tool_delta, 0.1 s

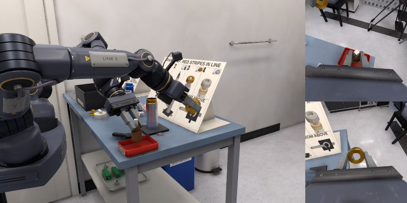R 116 219 749, 70 65 31, 40 0 -91, 49. L -67 291 772, 52 64 -57, -74 0 -68, 22. Base. Camera 377, -1 26 97, 100 4 0

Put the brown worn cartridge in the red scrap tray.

R500500500500500500490 L488501510500500500478 B500500500
